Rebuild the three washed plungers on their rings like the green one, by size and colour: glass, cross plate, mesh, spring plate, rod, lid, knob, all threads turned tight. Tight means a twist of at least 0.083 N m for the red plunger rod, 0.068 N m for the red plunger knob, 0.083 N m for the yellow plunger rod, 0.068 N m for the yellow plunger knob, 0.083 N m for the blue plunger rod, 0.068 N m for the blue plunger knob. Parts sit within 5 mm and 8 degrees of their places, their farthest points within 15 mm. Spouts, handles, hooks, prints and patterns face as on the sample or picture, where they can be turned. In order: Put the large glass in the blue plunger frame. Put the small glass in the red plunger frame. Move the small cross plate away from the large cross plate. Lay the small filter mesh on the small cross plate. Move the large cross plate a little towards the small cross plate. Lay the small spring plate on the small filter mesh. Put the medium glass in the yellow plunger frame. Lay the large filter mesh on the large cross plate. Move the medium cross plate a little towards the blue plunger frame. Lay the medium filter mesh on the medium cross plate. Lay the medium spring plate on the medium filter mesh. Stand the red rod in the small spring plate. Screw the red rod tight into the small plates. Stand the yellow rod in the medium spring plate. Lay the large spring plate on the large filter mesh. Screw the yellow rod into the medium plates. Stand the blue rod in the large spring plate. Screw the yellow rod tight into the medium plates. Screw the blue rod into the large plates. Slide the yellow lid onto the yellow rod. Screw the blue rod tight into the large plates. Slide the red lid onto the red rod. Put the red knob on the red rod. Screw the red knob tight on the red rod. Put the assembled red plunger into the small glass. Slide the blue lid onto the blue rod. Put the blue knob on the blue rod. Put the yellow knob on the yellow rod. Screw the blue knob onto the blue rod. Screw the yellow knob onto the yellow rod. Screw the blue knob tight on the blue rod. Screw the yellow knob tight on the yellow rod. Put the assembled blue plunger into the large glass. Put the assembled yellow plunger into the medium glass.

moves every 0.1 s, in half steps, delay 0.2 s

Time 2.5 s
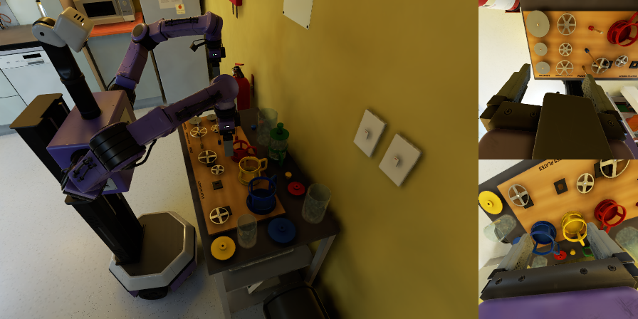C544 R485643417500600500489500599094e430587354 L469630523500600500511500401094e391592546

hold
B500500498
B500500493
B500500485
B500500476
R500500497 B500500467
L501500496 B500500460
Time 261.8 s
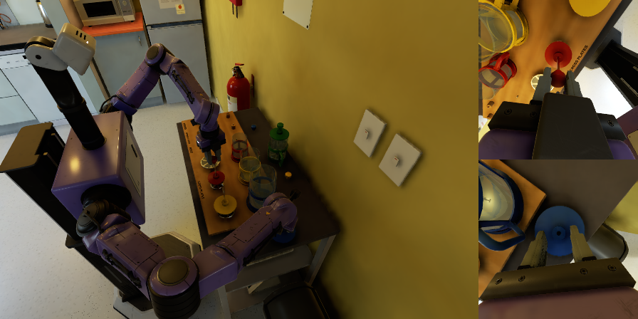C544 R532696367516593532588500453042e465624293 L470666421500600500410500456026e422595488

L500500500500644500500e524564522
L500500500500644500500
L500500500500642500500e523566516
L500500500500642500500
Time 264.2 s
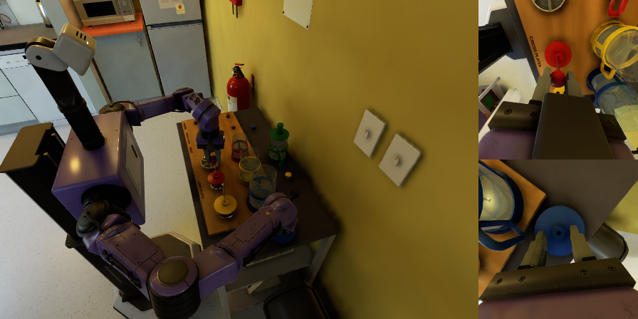C544 R532696367516593532588500453042e465624293 L470666421500600500600500495036e435640492

L500500500500496500500
L500500500500474500500
L500500500500444500500e497480508
L499500502500408500500
L499500502500382500500e492458514
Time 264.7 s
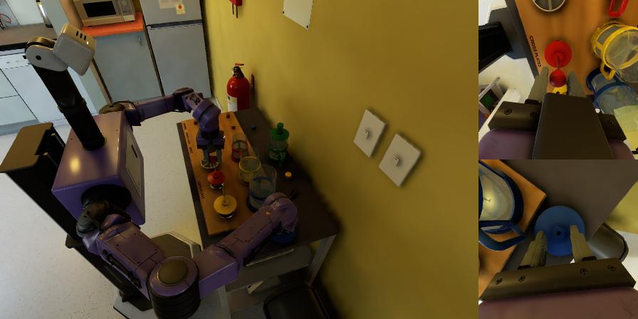C544 R532696367516593532588500453042e465624293 L470666421500600500600500498035e435639492

L500498500500366500500
L500498500498360499500
L500500500498356499500e486440512
L500500500498356499500
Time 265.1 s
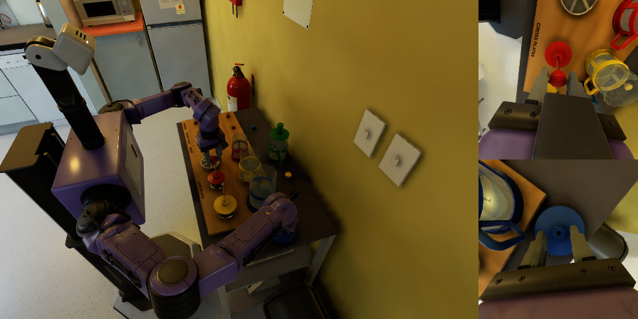C544 R532696367516593532588501453042e465624293 L470666421500600501586500551035e434633493

L500500500500356500500e485440503
L500498500500356500500
L500498500500356500500e484440498
L500498500500356500500
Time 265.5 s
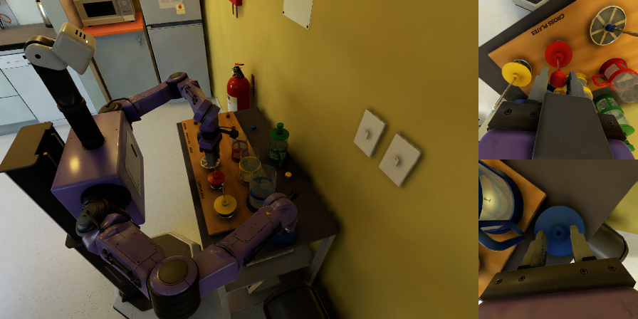C544 R532696367516593532588500453042e465624293 L470666421500600500524500597035e432623495

L499500502500356500500
L499500502500356500500e479440491
L500498500500356500500
L500498500500356500500e478444485
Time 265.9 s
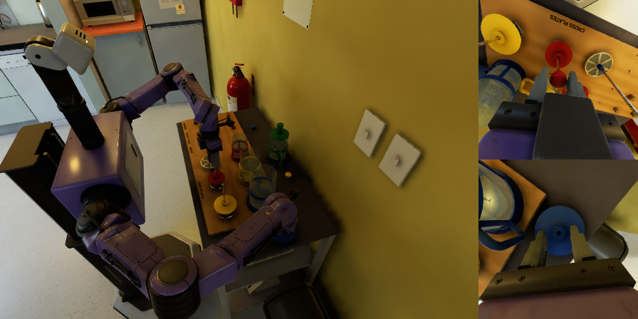C544 R532696367516593532588500453042e465624293 L470666421500600500447500585035e429613494

L500498500500356500500
L500500500500356500500e476442478
L500500500500358500500
L500500500500358500500e474442472
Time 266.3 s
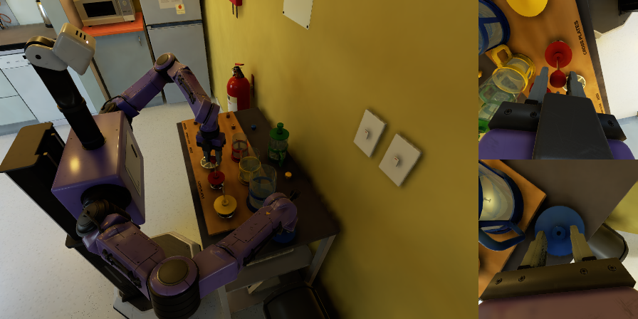C544 R532696367516593532588500453042e465624293 L470666421500600500402500522035e426603492

L502498501501356498500
L500498500501356498500e470442463
L499500502500356500500
L499500502498356499500
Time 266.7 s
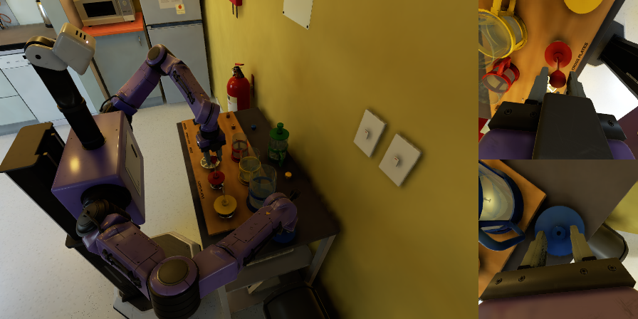C544 R532696367516593532588500453042e465624293 L470666421500600500416500446035e422593487

L500500500498356499500e467446451
L500498500500356500500
L500498500500356500500e467454443
L500498500500356500500
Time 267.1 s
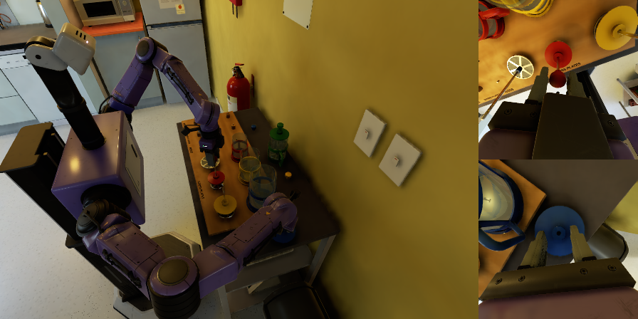C544 R532696367516593532588501453042e465624293 L470666421500600500479500402035e416584480

L500500500500356500500
L500500500500356500500e464462430
L500500500500358500500
L500500500501360498500
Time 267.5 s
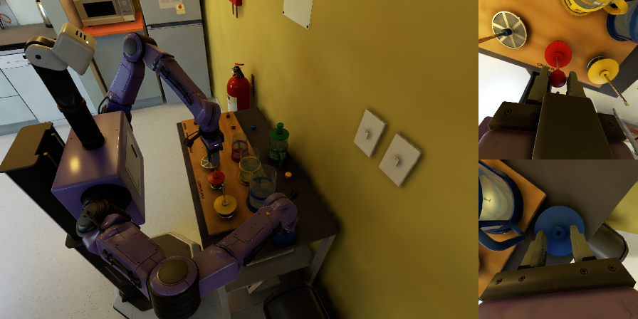C544 R532696367516593532588501453042e465624293 L470666421500600500555500417035e411577470

L502500501501374498500e468478434
L500498500501396498500
L500498500500432500500
hold
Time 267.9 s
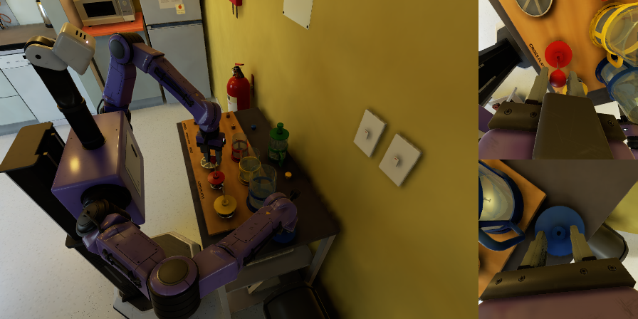C544 R532696367516593532588500453042e465624293 L470666421500600500598500479035e406572457

hold
hold
hold
L499500502498500499489
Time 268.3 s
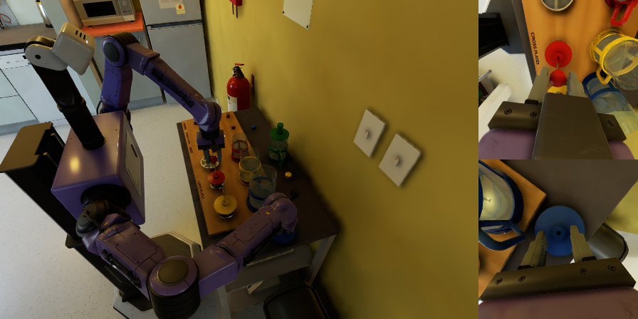C544 R532696367516593532588500453042e465624293 L470666421500600500600500509035e404571453

hold
L499500502500500500496
hold
L500500500500504500500
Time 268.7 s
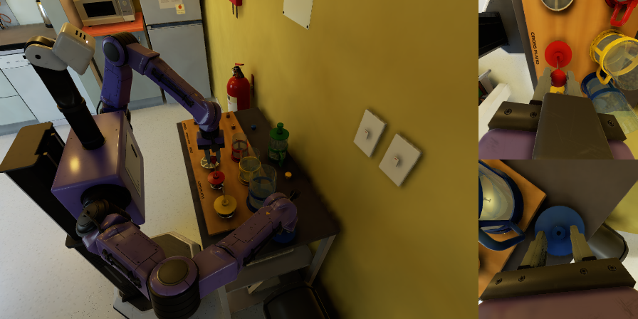C544 R532696367516593532588500453042e465624293 L470666421500600500600500509026e404571453

L500500500500524500500
L500500500500552500500
L500500500500586500500
L500500500500612500500e529518564
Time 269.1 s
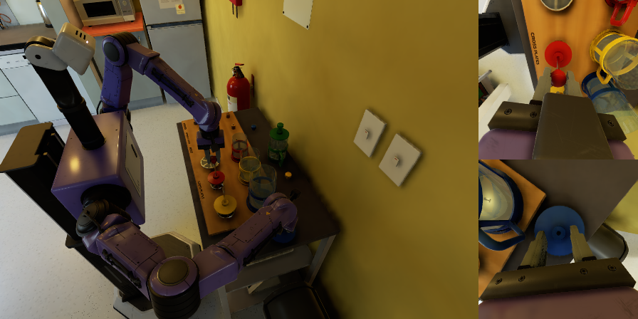C544 R532696367516593532588501453042e465624293 L470666421500600500600500506026e404571454

L500500500500628500500
L500500500500634500500
L500500500500636500500e537536573
L500500500500636500500
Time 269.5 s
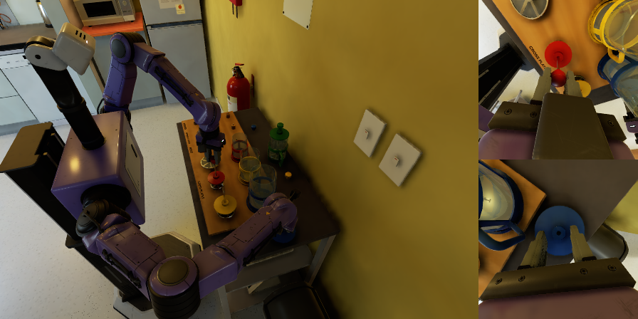C544 R532696367516593532588500453042e465624293 L470666421500600500589500454026e407573462

L500502500500636500500
L500502500500636500500e535548561
L500502500500636500500
L500502500500636500500
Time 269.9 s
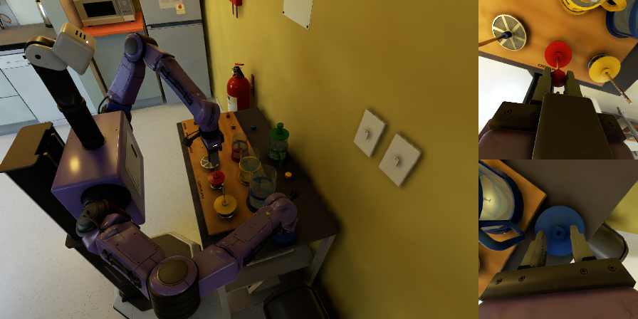C544 R532696367516593532588500453042e465624293 L470666421500600500534500406026e413579473

L502502501499636502500e534556550
L500502500500636500500
L500502500500636500500e533560545
L500502500500636500500
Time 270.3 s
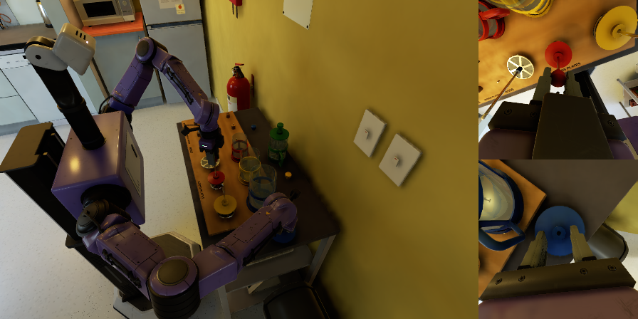C544 R532696367516593532588500453042e465624293 L470666421500600500461500408026e418586482

L500502500500638500500e531562535
L500502500500638500500
L500502500500638500500e526562526
L500502500500636500500
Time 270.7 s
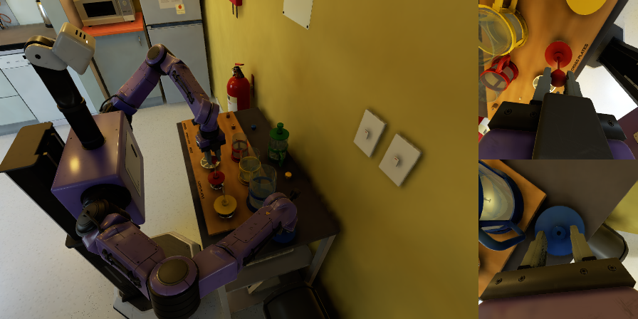C544 R532696367516593532588500453042e465624293 L470666421500600500408500460026e422595488

L500502500500636500500e523562519
L500502500500634500500
L500502500500620500500e521556512
L500502500500600500500
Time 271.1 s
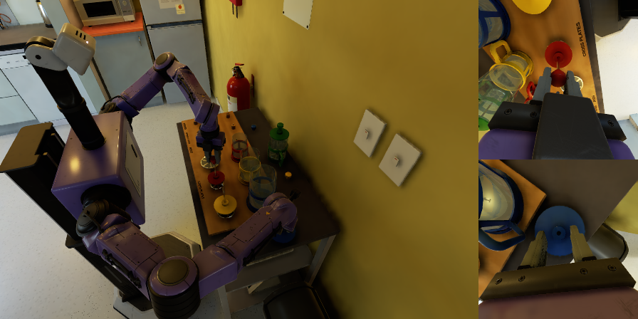C544 R532696367516593532588500453042e465624293 L470666421500600500406500534026e426605492

L498502499500564500500
L498502499501534498500
hold
hold
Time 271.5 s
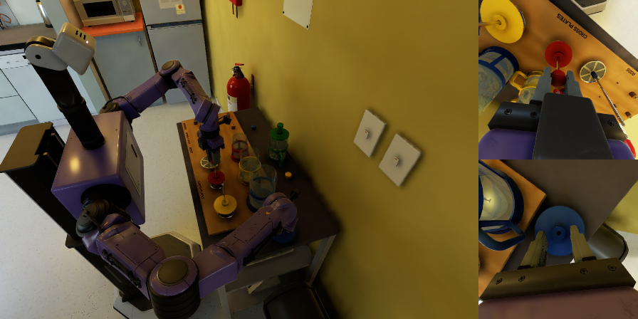C544 R532696367516593532588500453042e465624293 L470666421500600500441500581026e429612494

hold
hold
L500502500500522500500
L500502500500546500500
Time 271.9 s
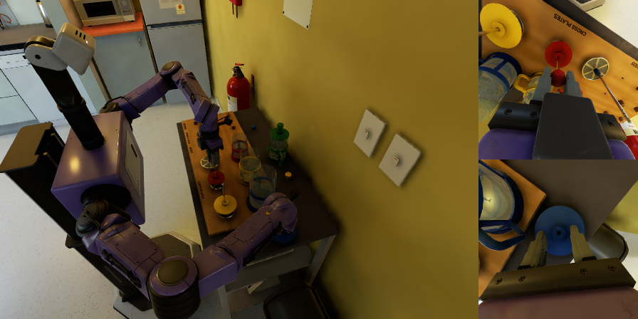C544 R532696367516593532588500453042e465624293 L470666421500600500445500584026e429613494

L500502500500578500500e512540504
L500502500500600500500
L500502500500614500500
L500500500500618500500e514556501
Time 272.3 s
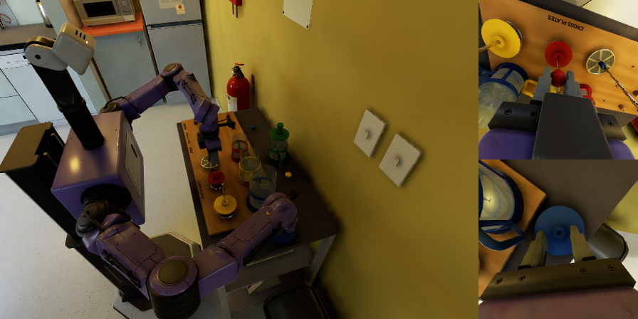C544 R532696367516593532588500453042e465624293 L470666421500600500468500595026e430615494

L500500500500620500500
L500500500500618500500
L500500500500606500500
L498500499500588500500e509540495
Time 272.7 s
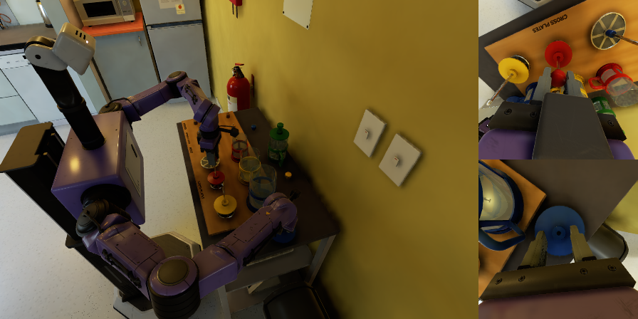C544 R532696367516593532588500453042e465624293 L470666421500600500532500595026e432623495

L498500499500558500500
hold
hold
L500500500
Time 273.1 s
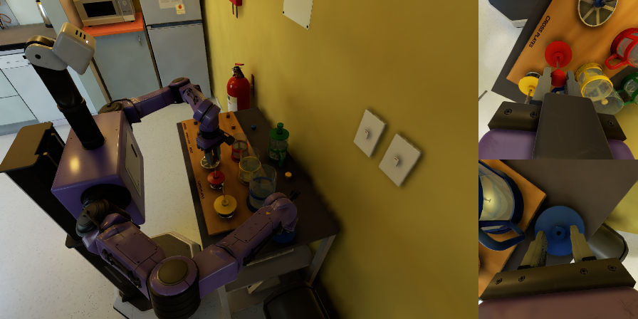C544 R532696367516593532588500453042e465624293 L470666421500600500571500570026e433630494

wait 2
L500500500500524500500
L500500500500552500500
L500500500500586500500e509540489
L500500500500606500500
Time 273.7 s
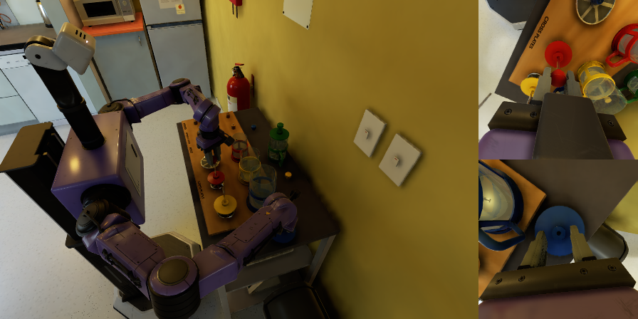C544 R532696367516593532588500453042e465624293 L470666421500600500574500567026e434631494

L500500500500608500500
L500500500500594500500
L500500500500562500500
hold
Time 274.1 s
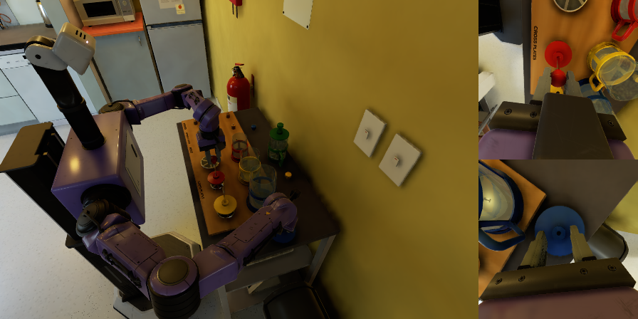C544 R532696367516593532588500453042e465624293 L470666421500600500597500523026e435637493

L500500500500512500500
hold
hold
hold
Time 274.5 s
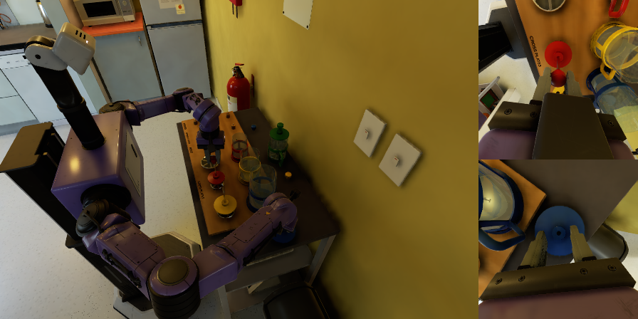C544 R532696367516593532588500453042e465624293 L470666421500600500600500496026e435640492

L500500500500500500510
L500500500500500500509
hold
hold
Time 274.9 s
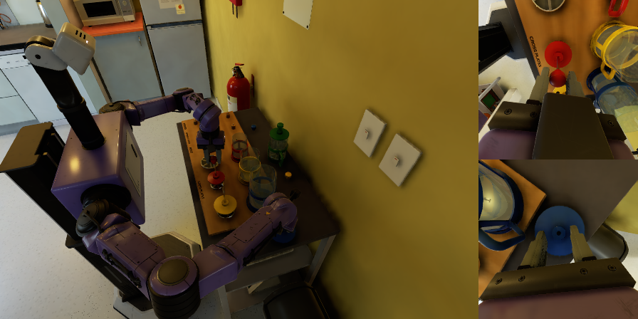C544 R532696367516593532588500453042e465624293 L470666421500600500600500495036e435640492

L499500502500486500500
L497500500500462500500
L499500502500430500500e497476508
L500500500500400500500
L500500500500380500500
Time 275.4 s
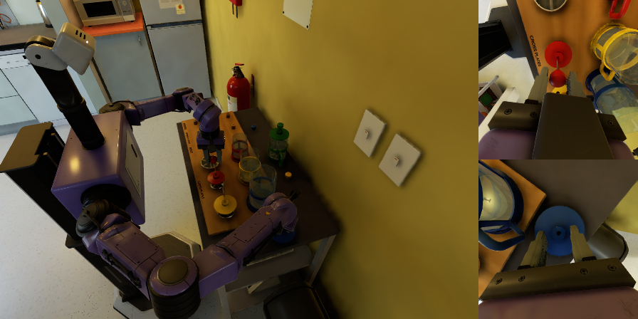C544 R532696367516593532588500453042e465624293 L470666421500600500600500501035e435639492

L500498500501370498500e489444514
L500498500501366498500
L500498500500366500500
L500500500498364499500e485444509
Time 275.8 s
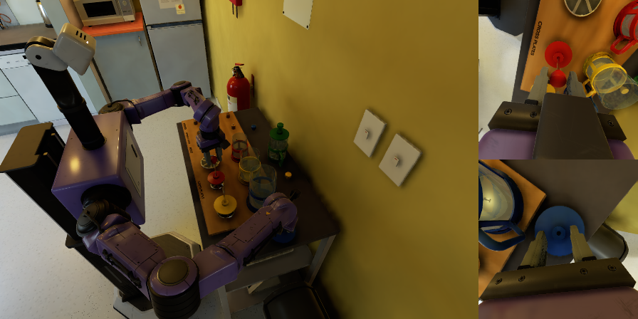C544 R532696367516593532588500453042e465624293 L470667421500600500582500557035e434632494

L500500500498364499500
L500500500498364499500e485448503
L500498500500364500500
L500498500500364500500e484444495
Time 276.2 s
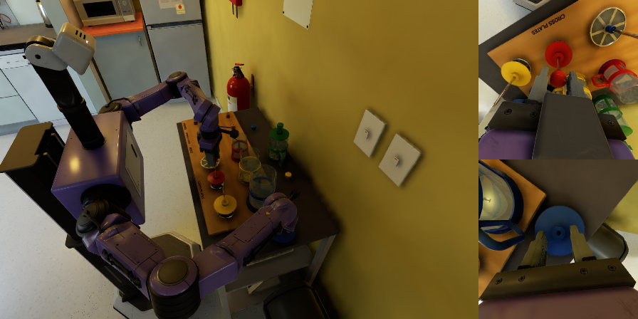C544 R532696367516593532588501453042e465624293 L470667421500600500522500598035e432623495

L500498500500364500500
L500500500500364500500
L500500500500366500500e482442488
L499500502500366500500
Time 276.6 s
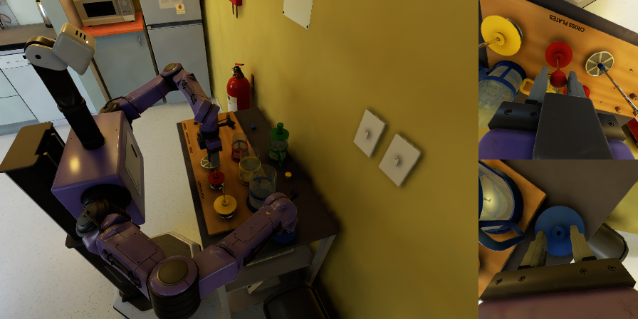C544 R532696367516593532588500453042e465624293 L470666421500600500450500586035e429613494

L500500500500364500500e480446484
L499500502500364500500
L500498500500364500500e477446477
L500498500500364500500
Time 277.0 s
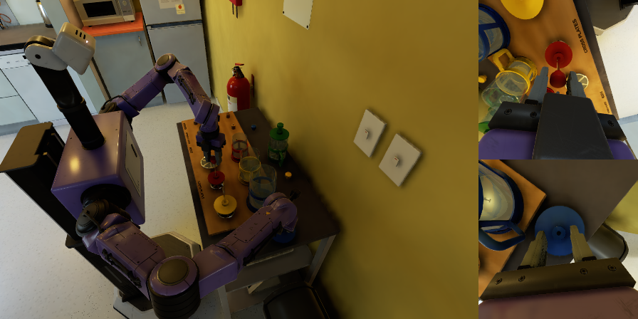C544 R532696367516593532588500453042e465624293 L470667421500600500404500530035e426604492

L500498500500364500500e476446473
L500500500500374500500
L500500500500390500500
L500500500500418500500
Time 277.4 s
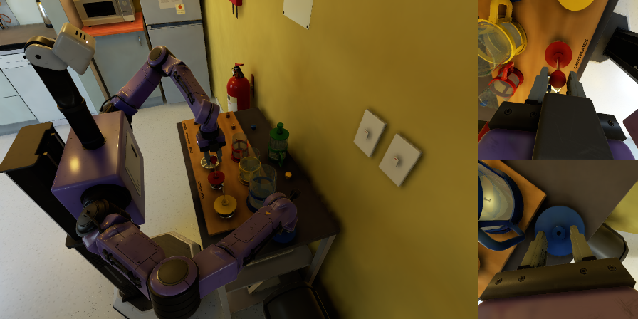C544 R532696367516593532588500453042e465624293 L470666421500600500410500456035e422595488

L500498500500452500500
hold
hold
hold
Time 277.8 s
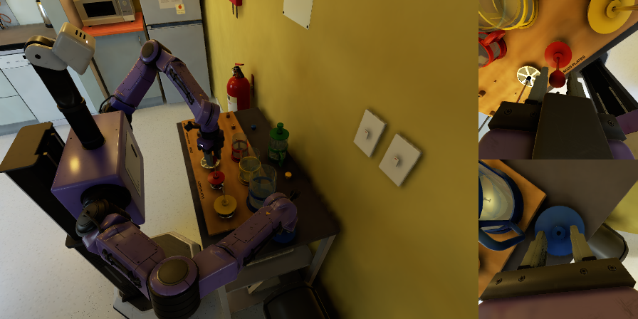C544 R532696367516593532588500453042e465624293 L470666421500600500444500417035e419588483

hold
L500500500500500500489
hold
L499500502500500500496
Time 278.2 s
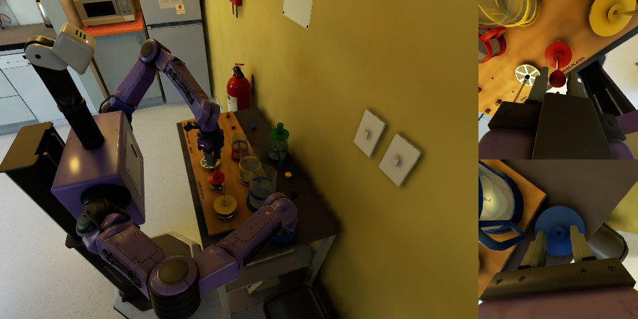C544 R532696367516593532588500453042e465624293 L470666421500600500446500416030e419588483

hold
L499500502500512500500e504510508
L500500500500534500500
L500500500500562500500
L500500500500588500500e520538526
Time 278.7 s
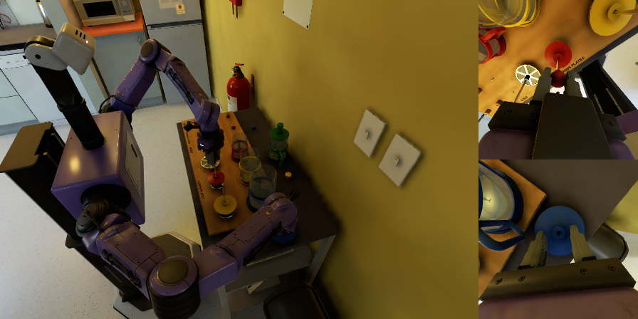C544 R532696367516593532588500453042e465624293 L470666421500600500444500417026e419588483

L500500500500606500500
L500500500500616500500
L500500500500620500500e523554529
L500500500500622500500
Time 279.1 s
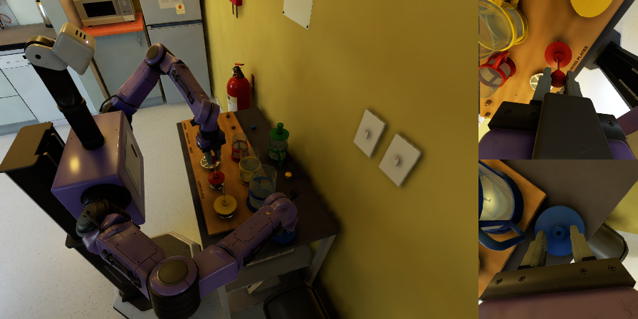C544 R532696367516593532588500453042e465624293 L470666421500600500413500452026e422593487

L500500500500614500500
L500500500500600500500
L500500500500576500500e513534513
hold
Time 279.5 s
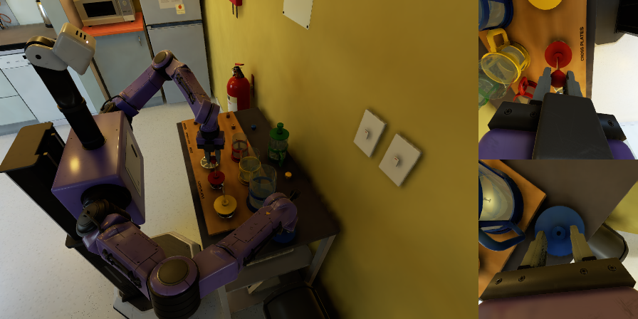C544 R532696367516593532588500453042e465624293 L470666421500600500401500513026e425601491

hold
hold
hold
L500500500500498500500
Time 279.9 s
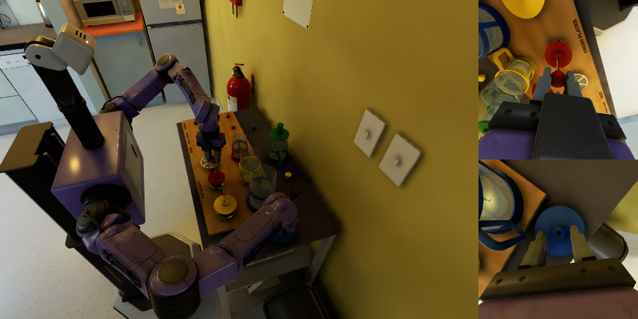C544 R532696367516593532588500453042e465624293 L470666421500600500407500537026e427605492

L500498500500494500500
L500492500500492500500
L500486500
L500478500
L499472502
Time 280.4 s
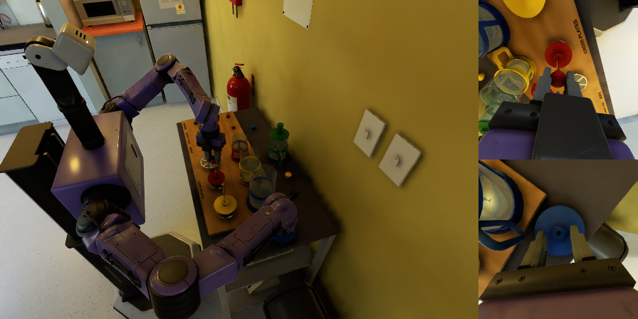C544 R532696367516593532588500453042e465624293 L470666421500600500406500535026e426605492

L504460508
L511446519
L524426540500502500500e479482514
L535414561
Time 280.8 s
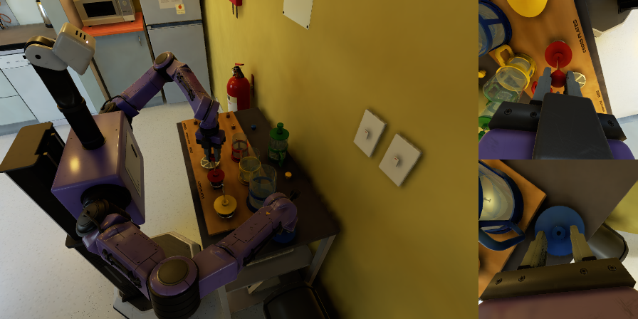C544 R532696367516593532588500453042e465624293 L470662421500600500406500534026e425603492

L544408579500504500500
L550410588
L552412592
L555414595501504498500
